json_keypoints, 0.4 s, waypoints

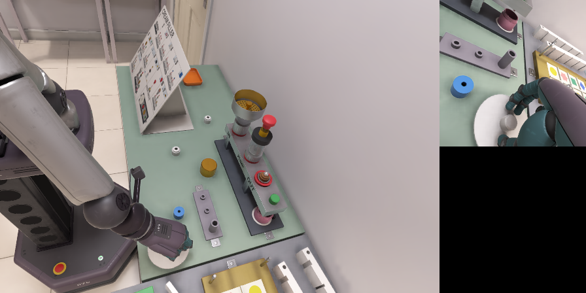R 319 -377 832, 0 0 -100, 94 -34 0, 38, tips 15 20 124, 24 72 126, 6 73 125, -10 41 64, -22 40 58. Base. Camera 258 -582 1476, 34 56 -75, 93 -31 19
{"arm": {"points": [319.4, -377.7, 952.0, 292.1, -367.3, 832.1, 346.2, -387.0, 832.0], "thumb": [15.0, 20.4, 124.3], "index": [23.9, 72.5, 125.6], "middle": [5.7, 73.3, 125.1], "ring": [-10.3, 41.2, 64.4], "little": [-21.9, 39.6, 58.0]}, "base": [0.0, 0.0, 0.000]}

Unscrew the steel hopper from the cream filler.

{"arm": {"points": [354.0, -344.6, 1014.7, 326.7, -334.4, 894.8, 380.8, -354.0, 894.6], "thumb": [15.2, 20.1, 124.2], "index": [23.9, 73.2, 125.1], "middle": [5.7, 73.2, 125.0], "ring": [-10.3, 41.1, 65.4], "little": [-21.5, 39.5, 59.6]}, "base": [0.2, -0.6, 0.000]}
